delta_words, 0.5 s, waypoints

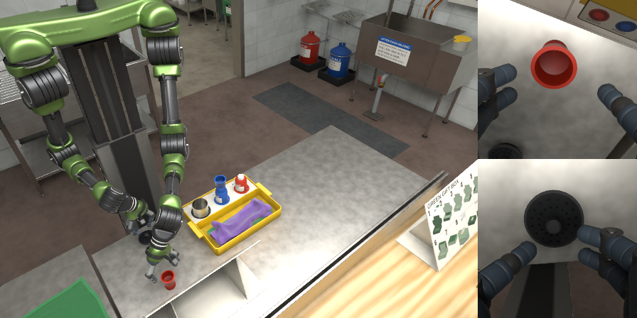R -435 1134 887, 0 100 1, -80 0 -60, 36, tips 0 -27 145, 12 26 146, -12 26 147. L -303 1106 669, 0 100 0, -62 0 -79, 73, tips 0 46 145, 12 -44 147, -12 -44 147. Base. Camera 1216, -2 65 76, 100 3 0

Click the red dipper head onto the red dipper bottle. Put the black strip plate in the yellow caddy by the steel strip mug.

R right 8 down 44 near 1 open 1t500500500i500500500m500500500 L right 4 down 42 near 1 tipaway 0 open 1i500500500m500500500 B500500500
